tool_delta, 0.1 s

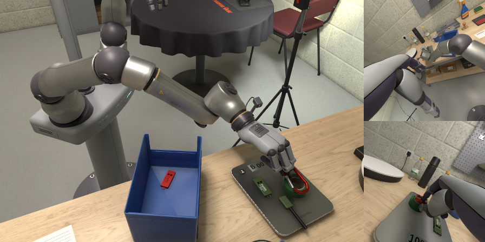R 249 616 499, 40 84 -36, 42 -52 -74, 0, tips 18 46 136, 23 60 137, 6 36 95, -11 28 78. L -123 324 908, 0 100 0, -68 0 74, 106, tips 17 12 136, 28 -115 137, 6 -116 138, -18 -116 134. Camera 1568, -1 66 75, 100 2 0

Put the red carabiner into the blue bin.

R492512470501500501501t499504499i500496499m500498495r500499495 L500500500
